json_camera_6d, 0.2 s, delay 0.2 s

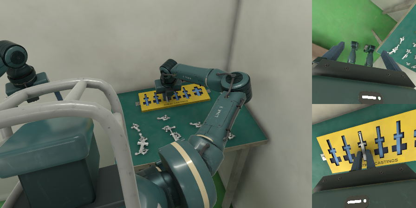R 51 -32 1114, -1 51 86, 98 -16 10, 13. L -359 23 753, 7 72 69, 89 -36 28, 110. Base. Camera 773, -7 -72 -69
{"right": {"position": [0.051, -0.032, 1.114], "rotation": [-0.185, -0.845, 0.502, 0.983, -0.156, 0.100], "gripper": 0.013}, "left": {"position": [-0.359, 0.023, 0.753], "rotation": [-0.451, -0.594, 0.666, 0.890, -0.357, 0.284], "gripper": 0.110}, "base": [0.000, 0.000, 0.000]}

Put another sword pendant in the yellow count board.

{"right": {"position": [0.053, -0.027, 1.074], "rotation": [-0.215, -0.833, 0.510, 0.977, -0.176, 0.124], "gripper": 0.023}, "left": {"position": [-0.359, 0.023, 0.753], "rotation": [-0.451, -0.594, 0.666, 0.890, -0.357, 0.284], "gripper": 0.110}, "base": [0.000, 0.000, 0.000]}
